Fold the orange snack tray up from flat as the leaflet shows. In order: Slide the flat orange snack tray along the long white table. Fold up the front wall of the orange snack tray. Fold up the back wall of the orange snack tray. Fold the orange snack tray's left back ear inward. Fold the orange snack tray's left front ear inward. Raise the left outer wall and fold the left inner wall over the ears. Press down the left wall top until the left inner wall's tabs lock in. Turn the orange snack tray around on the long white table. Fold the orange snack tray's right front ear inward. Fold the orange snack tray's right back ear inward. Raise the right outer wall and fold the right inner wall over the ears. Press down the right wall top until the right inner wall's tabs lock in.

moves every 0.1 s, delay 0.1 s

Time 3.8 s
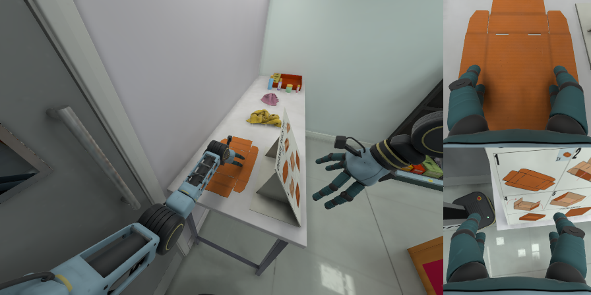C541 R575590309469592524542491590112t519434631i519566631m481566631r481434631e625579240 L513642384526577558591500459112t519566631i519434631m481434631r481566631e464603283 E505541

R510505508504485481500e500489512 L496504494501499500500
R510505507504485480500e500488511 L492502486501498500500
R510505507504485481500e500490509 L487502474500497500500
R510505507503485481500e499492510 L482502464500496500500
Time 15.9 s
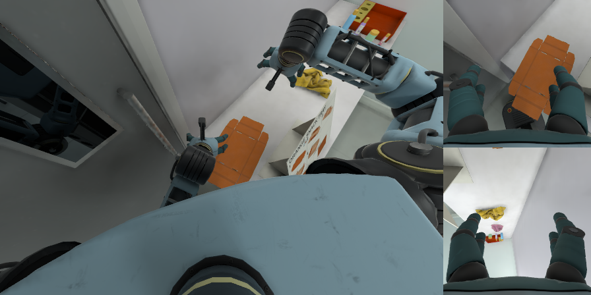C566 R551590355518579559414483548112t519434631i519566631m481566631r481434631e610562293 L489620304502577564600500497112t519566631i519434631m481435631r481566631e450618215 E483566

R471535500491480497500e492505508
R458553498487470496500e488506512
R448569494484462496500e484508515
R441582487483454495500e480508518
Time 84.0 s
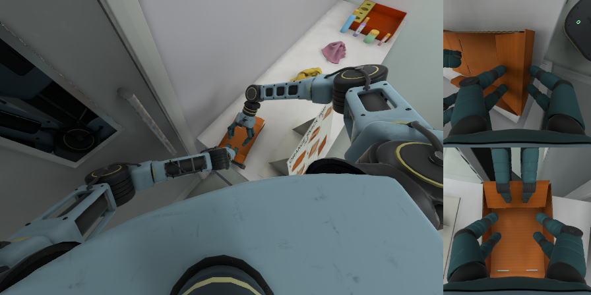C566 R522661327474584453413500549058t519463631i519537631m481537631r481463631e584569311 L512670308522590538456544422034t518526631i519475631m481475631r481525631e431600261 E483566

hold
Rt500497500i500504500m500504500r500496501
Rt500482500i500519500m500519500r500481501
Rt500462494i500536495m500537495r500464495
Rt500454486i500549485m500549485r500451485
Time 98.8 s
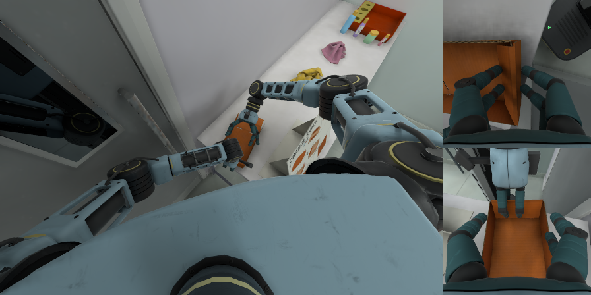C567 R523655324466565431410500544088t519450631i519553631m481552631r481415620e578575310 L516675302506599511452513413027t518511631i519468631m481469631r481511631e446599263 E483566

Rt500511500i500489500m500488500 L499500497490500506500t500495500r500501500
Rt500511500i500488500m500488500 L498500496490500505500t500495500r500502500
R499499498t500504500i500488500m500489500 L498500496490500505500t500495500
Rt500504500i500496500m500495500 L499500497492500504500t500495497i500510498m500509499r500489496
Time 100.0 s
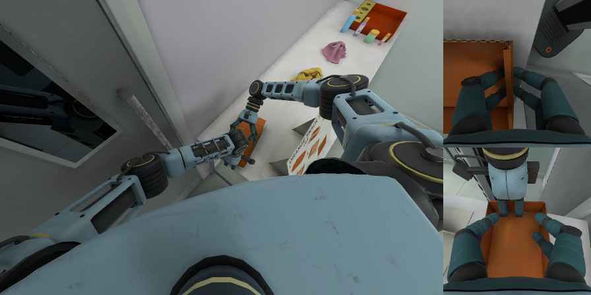C566 R523655324466565432410500544056t519464631i519536631m481536631r481433629e578575311 L515675301498600497452496413000t518499626i519482628m481482628r481499626e454596266 E483566

Rr500511502
Rr500514501
Rr500513500
Rr500512500
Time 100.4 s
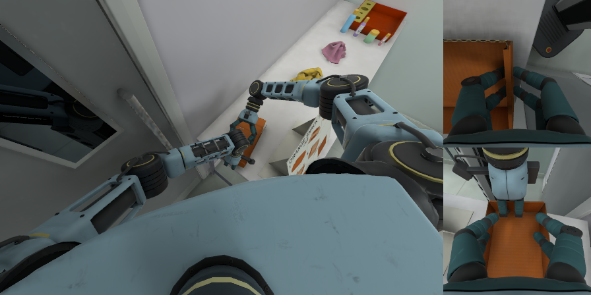C566 R523655324466565432410500544057t519463631i519537631m481537631r481447631e578575311 L515675301498600497452496413000t518499626i519482628m481482628r481499626e454596266 E483566

Rr500511500
R497499500500502501500t500499500r500507500
R492500502498505501500t500498500i500502500m500502500r500509500 Lt500489493m500524488
R485500504496510503500r500506500
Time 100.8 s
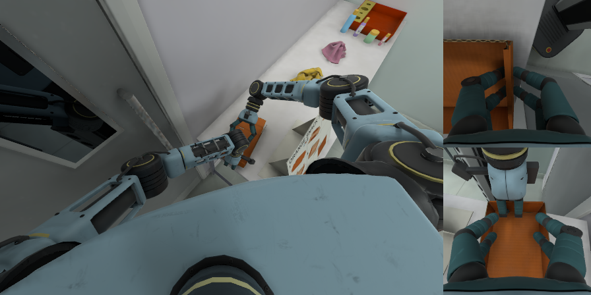C566 R523655325464564432411500546058t519463631i519537631m481537631r481457631e578576311 L515675301498600497452496413000t518499626i519482628m481482628r481499626e454596266 E483566

R476501507493515504500
R469501508491519506500
R464502507490520507500
R463503505490519508500 Lt500490494i500523489r500479485
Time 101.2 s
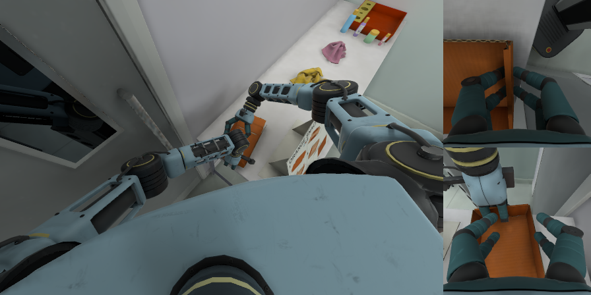C566 R514656328449556434421500561060t519462631i519538631m481538631r481461631e574580310 L515675301498600497452496413000t518499626i519482628m481482628r481499626e454596266 E483566

R464503502491517508500e482525490
R469503500493513508500e485523490
R477502498495510506500e489519491
R486502498497506504500e492512494
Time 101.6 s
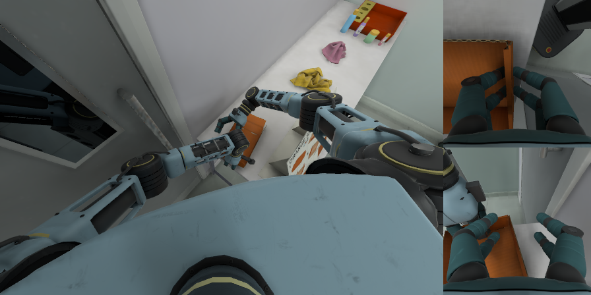C566 R502656328434544439432500573061t519462631i519538631m481538631r481461631e569587307 L515675301498600497452496413000t518499626i519482628m481482628r481499626e454596266 E483566

R492501498498504502500
hold
R498499498
hold
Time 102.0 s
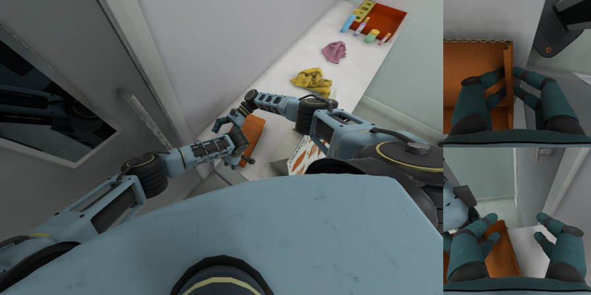C566 R501657328432543440434500575061t519462631i519538631m481538631r481461631e568589306 L515675301498600497452496413000t518499626i519482628m481482628r481499626e454595266 E483566

Lt500491495m500525487
hold
R497500495 Lt500494498i500519492m500520490r500483488
R492501489499501501500 Lt500496498i500515493m500517492r500485490
R487502483498501502500 Lt500497499i500513495m500515494r500487492
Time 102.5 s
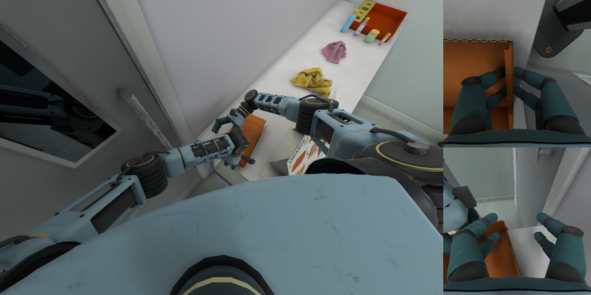C566 R500657327432542440434500575061t519462631i519538631m481538631r481461631e569589306 L515675301498600497452496412001t518500627i519483628m481482628r481499627e454595266 E483566

R485504477498501503500 Li500511496m500513494r500489493
R485506477 Lt500497499i500509496m500512495r500490494
R488509480 Lt500498500i500508497m500511496
R492511487 Lr500491495
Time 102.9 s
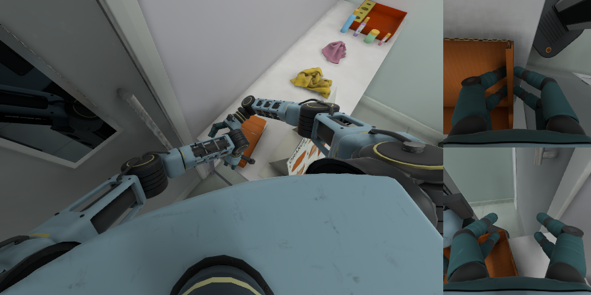C566 R496659321431540440434500575061t519462631i519538631m481538631r481461631e570591304 L515675301498600497452496412002t518500628i519482628m481482628r481499627e454595266 E483566

R496513492 Li500508497m500510496
R498514496 Li500507497r500492495
R499513498 Lr500491495
R500514498
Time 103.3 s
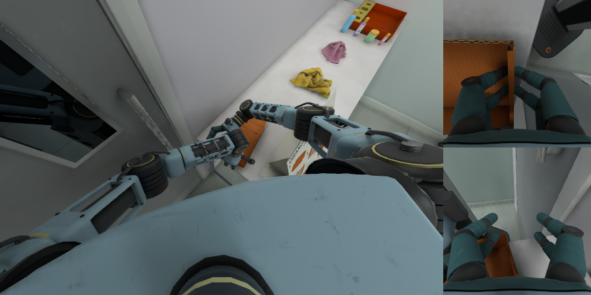C566 R495661320430538439434501575061t519462631i519538631m481538631r481461631e567593304 L515676302498600496452496413003t518501628i519482629m481481629r481500627e454596267 E483566

Lt500498499
Li500507498r500492495
Rr500502501
Rr500503501
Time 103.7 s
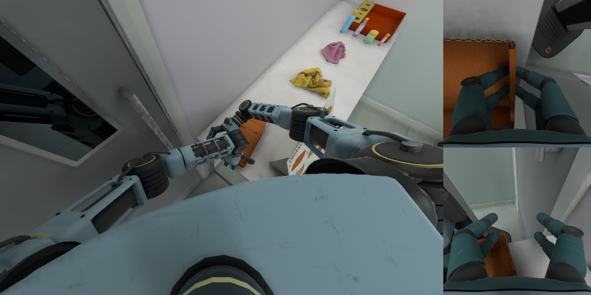C566 R494662321431538438435504576061t519462631i519538631m481538631r481459630e564593304 L515676302498600496452496413003t518501628i519482629m481481629r481500627e455596267 E483566

hold
Rr500504502
Lt500492495i500517492m500520490r500483488
Rr500505502 Lt500489493i500522489m500525487r500478484e497493507
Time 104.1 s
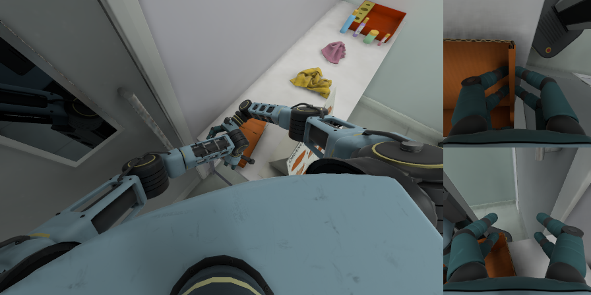C566 R494662321431538438435505576061t519462631i519538631m481538631r481460631e564593304 L515676302498600496452496413002t518501628i519482629m481481629r481500627e455596267 E483566

Li500521490m500523488r500480485e497489510
R502511498 Lt500496498i500509497m500511496r500491494
R502512499r500505501 Lt500501500i500499500m500499500r500501500
Lt500503501i500496501m500497501r500503501
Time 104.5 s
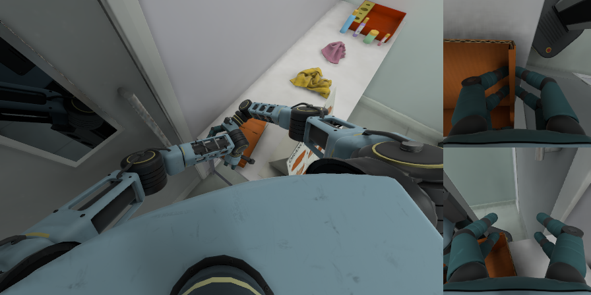C566 R495662321431538438435505576061t519462631i519538631m481538631r481460631e564593304 L515676302498600497452496413003t518501628i519482629m481481629r481500627e454593269 E483566

Lt500505500i500495500m500495500r500505500
Rr500506501 L499498500t500521502i500485501m500485501r500521502
Lt500521502i500487501m500485501r500522502
Lt500517502i500492502m500491502r500519503
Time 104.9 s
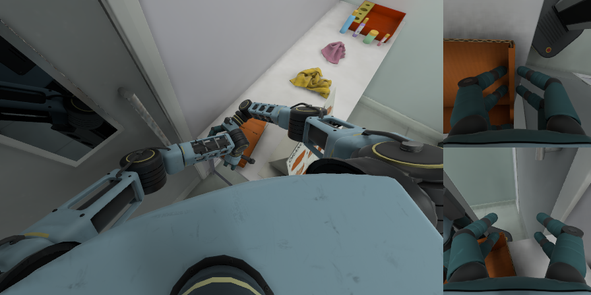C566 R495662321431538438434505575061t519462631i519538631m481538631r481460631e564593305 L515675302498600497452496413030t518517630i519471630m481470630r481514629e454593270 E483566

Rr500507501 Lt500508501i500500501m500499501
Li500506501m500505501r500505501
Lm500508500
Lm500506500
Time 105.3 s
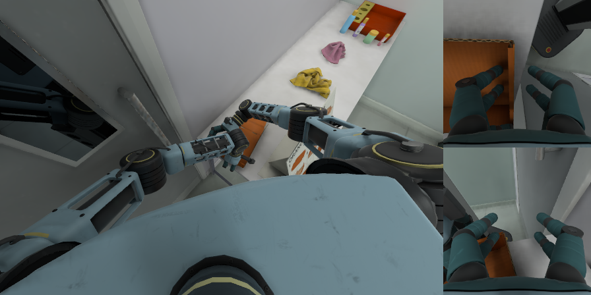C566 R495662321431538438434505575061t519462631i519538631m481538631r481460631e564593304 L515675302498600497452496413036t518525631i519473631m481471631r481524631e454593270 E483566

R501511499r500508501
hold
L499500501
R501511499r500509501
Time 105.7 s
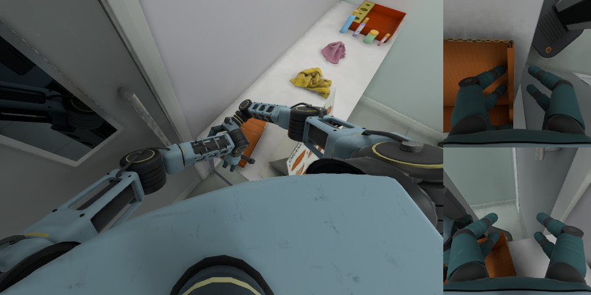C566 R495662321431538438434505575061t519462631i519538631m481538631r481460631e564593304 L515675302498600497452496413034t518525631i519475631m481474631r481525631e454593270 E483566

hold
L499500501
Rr500509501
R501512499 L499500501
Rr500510501
L500498503
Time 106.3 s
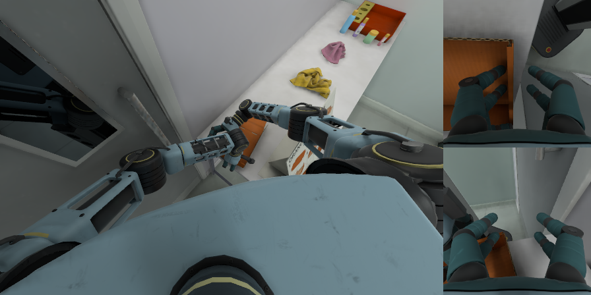C566 R495662322431538438434504575061t519462631i519538631m481538631r481460631e563593305 L515675302498600497452496413034t518525631i519475631m481474631r481525631e454593270 E483566

R501513499 L502496506
L504494509501500499500
L505493510
Rr500511501 L504492509502500499500
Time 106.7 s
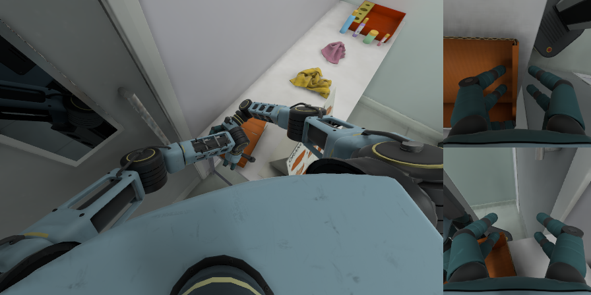C566 R495662322431538438434505575061t519462631i519538631m481538631r481460631e563594305 L516674305499600498452497412034t518525631i519475631m481474631r481525631e455592271 E483566

L504490508
L502490506502500499500
Rr500511500 L502490505
L500493504
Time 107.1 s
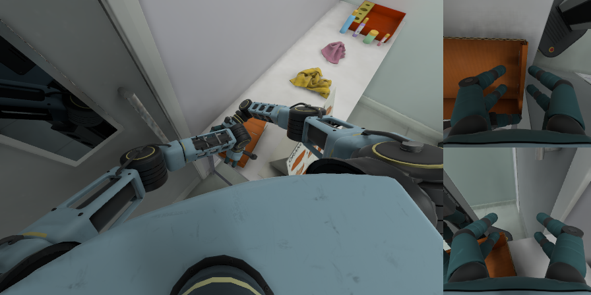C566 R495662322431538438434505575061t519462631i519538631m481538631r481461632e563594305 L517670307499600500452499412034t518525631i519475631m481474631r481525631e455591272 E483566

L500495503
Rr500511500
hold
hold
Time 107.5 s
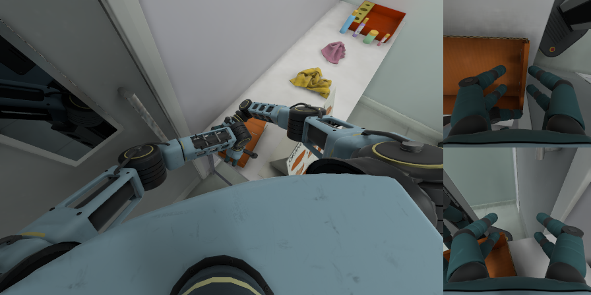C566 R495662322431538438434505575061t519462631i519538631m481538631r481461631e563594305 L517669307500600500452500412034t518525631i519475631m481474631r481525631e454591272 E483566

hold
Rr500512500
hold
L499502503
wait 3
R500503499t500502500i500498500m500498500r500511500 L499496500504501498500
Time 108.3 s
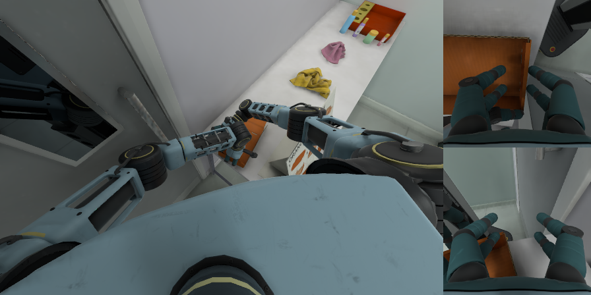C566 R495662322431538438434505575061t519462631i519538631m481538631r481461631e563594305 L517669308500600500452500412034t518525631i519475631m481474631r481525631e455590272 E483566

R500493499t500512500i500488500m500488500r500514500 L498490498508501496500
R501488500506500502500r500513500 L496483495513502493500
R501485501506499501500t500512500i500488500m500488500r500512500 L495477492515502491500
R506487503508498497500t500502500i500498500m500498500r500502500e518484507 L495477490514500489500
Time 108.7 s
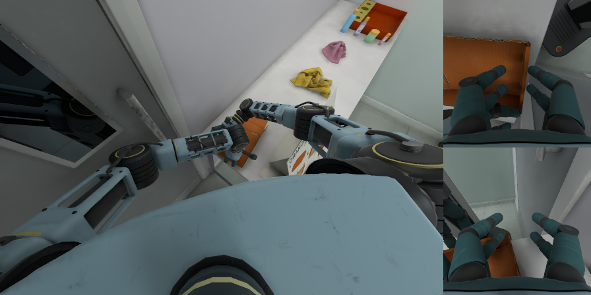C567 R495659320431540439434502575039t519473631i519528631m481528631r481473631e570591303 L517665305506599511451513414034t518525631i519475631m481474631r481525631e445591270 E483566

R511492506511496492500t500508498i500488497m500488497r500512497 L495481489510498488500
R515497510513494488500t500505500i500495500m500495500r500505500 L495486491506494488500
R517500514515492485500i500495500r500505500 L495489494503490488500
R518501516516492484500t500504499i500493499m500494499r500506499 L495491496502486488500
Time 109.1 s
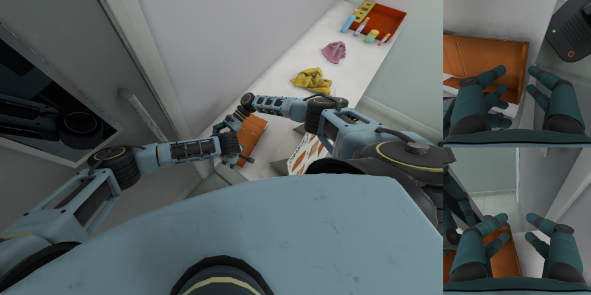C566 R500658324440555442430499572026t519479631i519521631m481521630r481479631e574586307 L516660304517596521458526413034t518525631i519475631m481474631r481525631e435592270 E483566

R517501516517492484500t500513495i500480493m500480493r500520493 L495492496502482487500
R515502515517492484500t500499500i500500501m500500501r500499500 L495493496501480488500
R512502513518492485500i500505502m500504502 L495495496501478488500
R510502513518491485500 L494495497501477489500
